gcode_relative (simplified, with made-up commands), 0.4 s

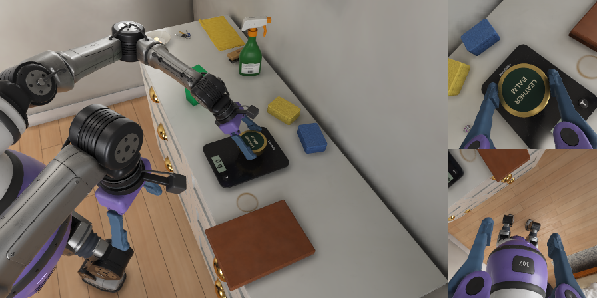R 438 80 276, 0 0 -100, 0 -100 0, 100. L 532 488 70, 61 10 -79, 16 -99 0, 88. Camera 683 -135 820, -23 59 -78, 93 37 1

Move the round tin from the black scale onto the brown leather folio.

T2 G91 G1 X18.7 Y-43.9 Z1.3 A0.3 B-0.3 C-1.9 S78.2
